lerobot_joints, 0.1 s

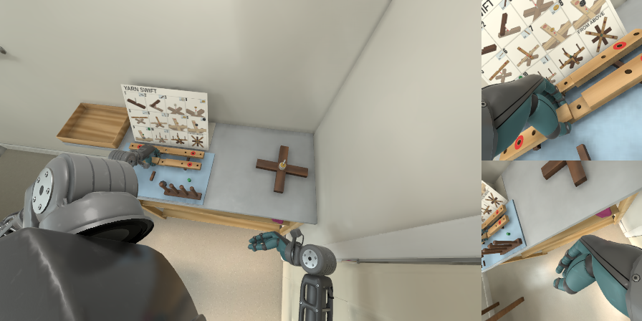R joints 14 14 -49 99 60 -88 54, 252 79 172, -87 36 -33, 46 37 -80, 10, tips 15 34 125, 21 59 125, 4 59 125, -12 60 122. L joints -57 12 46 93 48 -25 3, 34 660 37, -1 0 -100, -61 -79 1, 28, tips 15 -26 124, 24 -69 125, 6 -69 124, -10 -40 63. Torso joints 553. Base. Head 61 62. Camera 192 56 878, 23 41 -88, 87 -49 0
{"right_j1.pos": 13.7, "right_j2.pos": 14.2, "right_j3.pos": -48.8, "right_j4.pos": 98.9, "right_j5.pos": 60.3, "right_j6.pos": -88.3, "right_j7.pos": 54.5, "right_grip.pos": 10, "right_thumb_x.pos": 15.1, "right_thumb_y.pos": 34.4, "right_thumb_z.pos": 124.6, "right_index_x.pos": 20.8, "right_index_y.pos": 59.4, "right_index_z.pos": 125.3, "right_middle_x.pos": 4.0, "right_middle_y.pos": 59.4, "right_middle_z.pos": 125.2, "right_ring_x.pos": -12.5, "right_ring_y.pos": 60.3, "right_ring_z.pos": 121.9, "left_j1.pos": -56.8, "left_j2.pos": 12.1, "left_j3.pos": 45.6, "left_j4.pos": 93.2, "left_j5.pos": 47.8, "left_j6.pos": -25.1, "left_j7.pos": 3.2, "left_grip.pos": 29, "left_thumb_x.pos": 15.0, "left_thumb_y.pos": -26.4, "left_thumb_z.pos": 123.8, "left_index_x.pos": 24.4, "left_index_y.pos": -69.0, "left_index_z.pos": 125.4, "left_middle_x.pos": 5.9, "left_middle_y.pos": -69.2, "left_middle_z.pos": 124.2, "left_ring_x.pos": -9.8, "left_ring_y.pos": -40.3, "left_ring_z.pos": 62.9, "t1.pos": 552.6, "forward.pos": 0.0, "left.pos": 0.0, "turn_left.pos": 0.0, "pan.pos": 60.6, "tilt.pos": 61.9}

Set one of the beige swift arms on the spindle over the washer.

{"right_j1.pos": 13.7, "right_j2.pos": 14.2, "right_j3.pos": -48.8, "right_j4.pos": 98.9, "right_j5.pos": 60.2, "right_j6.pos": -88.3, "right_j7.pos": 54.5, "right_grip.pos": 10, "right_thumb_x.pos": 15.1, "right_thumb_y.pos": 34.1, "right_thumb_z.pos": 123.9, "right_index_x.pos": 20.8, "right_index_y.pos": 59.6, "right_index_z.pos": 125.4, "right_middle_x.pos": 4.0, "right_middle_y.pos": 59.0, "right_middle_z.pos": 124.8, "right_ring_x.pos": -12.5, "right_ring_y.pos": 60.3, "right_ring_z.pos": 122.0, "left_j1.pos": -57.9, "left_j2.pos": 11.7, "left_j3.pos": 46.5, "left_j4.pos": 95.2, "left_j5.pos": 47.8, "left_j6.pos": -26.2, "left_j7.pos": 3.9, "left_grip.pos": 14, "left_thumb_x.pos": 19.9, "left_thumb_y.pos": -65.1, "left_thumb_z.pos": 106.8, "left_index_x.pos": 20.8, "left_index_y.pos": -46.0, "left_index_z.pos": 117.4, "left_middle_x.pos": 5.9, "left_middle_y.pos": -51.2, "left_middle_z.pos": 117.2, "left_ring_x.pos": -9.8, "left_ring_y.pos": -40.3, "left_ring_z.pos": 60.8, "t1.pos": 552.7, "forward.pos": 0.0, "left.pos": 0.1, "turn_left.pos": 0.0, "pan.pos": 60.5, "tilt.pos": 61.9}
